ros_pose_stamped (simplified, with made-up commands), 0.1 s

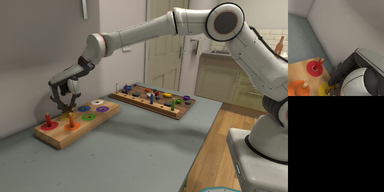R 861 104 935, 7 0 -100, 95 31 6, 4, tips 22 53 176, 33 76 178, 9 79 178, -15 61 79, -31 59 72. Base. Camera 405 593 1248, 24 -89 -39, -96 -27 3
pose: {position: {x: 0.8615, y: 0.1038, z: 0.9352}, orientation: {x: 0.587, y: 0.809, z: 0.020, w: 0.027}}
gripper: {position: 0.0035}
thumb: {thumb_x: 0.0216, thumb_y: 0.0526, thumb_z: 0.1763}
index: {index_x: 0.0335, index_y: 0.0763, index_z: 0.1783}
middle: {middle_x: 0.0092, middle_y: 0.0786, middle_z: 0.1780}
ring: {ring_x: -0.0146, ring_y: 0.0606, ring_z: 0.0793}
little: {little_x: -0.0312, little_y: 0.0594, little_z: 0.0721}
base: {forward: 0.0000, left: 0.0000, turn_left: 0.000}

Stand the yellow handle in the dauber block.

pose: {position: {x: 0.8614, y: 0.1039, z: 0.9343}, orientation: {x: 0.588, y: 0.809, z: 0.020, w: 0.027}}
gripper: {position: 0.0000}
thumb: {thumb_x: 0.0216, thumb_y: 0.0576, thumb_z: 0.1743}
index: {index_x: 0.0335, index_y: 0.0743, index_z: 0.1773}
middle: {middle_x: 0.0092, middle_y: 0.0756, middle_z: 0.1760}
ring: {ring_x: -0.0150, ring_y: 0.0610, ring_z: 0.0788}
little: {little_x: -0.0304, little_y: 0.0590, little_z: 0.0725}
